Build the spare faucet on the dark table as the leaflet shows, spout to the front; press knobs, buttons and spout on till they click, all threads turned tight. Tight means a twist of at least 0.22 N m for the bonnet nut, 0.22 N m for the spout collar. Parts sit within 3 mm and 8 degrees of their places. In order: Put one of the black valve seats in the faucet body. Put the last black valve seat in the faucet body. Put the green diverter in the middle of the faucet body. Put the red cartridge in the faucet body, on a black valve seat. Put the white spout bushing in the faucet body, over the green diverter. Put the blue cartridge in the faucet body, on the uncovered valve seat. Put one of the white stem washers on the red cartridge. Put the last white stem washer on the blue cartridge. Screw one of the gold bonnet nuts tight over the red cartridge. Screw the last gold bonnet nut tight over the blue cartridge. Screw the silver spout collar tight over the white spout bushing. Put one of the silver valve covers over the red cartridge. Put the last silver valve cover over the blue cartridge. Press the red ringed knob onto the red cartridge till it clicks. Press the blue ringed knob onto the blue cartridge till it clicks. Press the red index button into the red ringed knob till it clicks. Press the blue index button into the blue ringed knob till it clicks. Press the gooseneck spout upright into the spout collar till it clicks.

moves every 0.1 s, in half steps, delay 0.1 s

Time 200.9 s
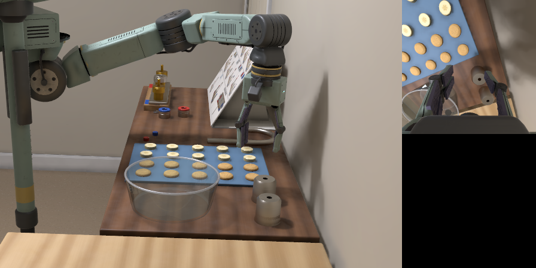C520 R535614557499600500592501462066e484567630

R518520466
R508522488
R504514499
hold
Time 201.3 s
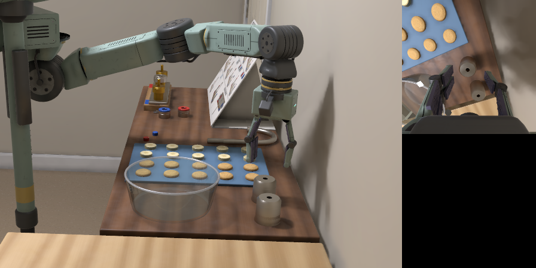C520 R538618548500600500593500463066e485570620

hold
R499500502
hold
hold
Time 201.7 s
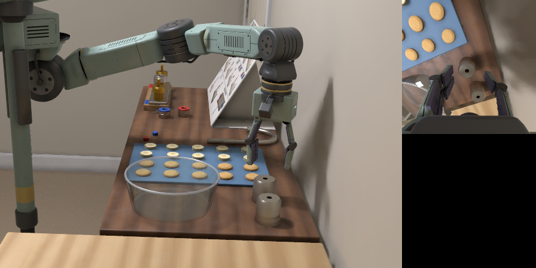C520 R539618548500600500593500463066e485570620

hold
R496512499
R493526495
R493540495
R494546498
